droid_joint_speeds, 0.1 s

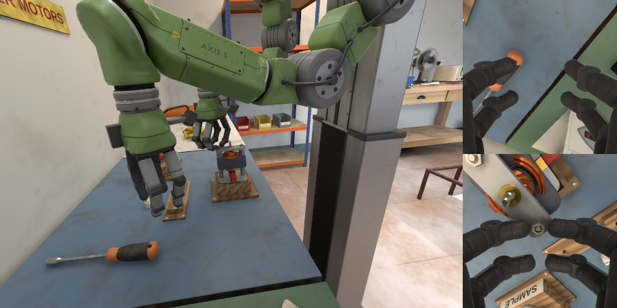R joints -41 -20 32 103 117 152 105, 311 5 961, 0 0 -100, 60 80 0, 14, tips 18 -15 131, 18 14 130, -18 12 130, -18 -12 130. L joints 13 -24 53 84 60 -147 -11, 411 273 981, 0 0 -100, -54 84 0, 45, tips 18 30 146, 18 -31 147, -18 -30 146, -18 30 147. Torso joints 847. Base. Camera 311 593 1174, -8 -93 -37, -99 11 -6

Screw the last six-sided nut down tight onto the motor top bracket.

[-0.05, -0.38, 0.89, -0.74, 0.40, -0.44, -1.72, 0.87, 0.000, 0.000, 0.000, 0.000, 0.000, 0.000, 0.000, 0.000, 0.000, 0.000, 0.000, 0.000, 0.00, 0.00, 0.00, 0.00, 0.00, 0.00, 0.00, 0.65, 0.000, 0.000, 0.000, 0.000, 0.000, 0.000, 0.000, 0.000, 0.000, 0.000, 0.000, 0.000, 0.000, 0.000, 0.000, 0.00]
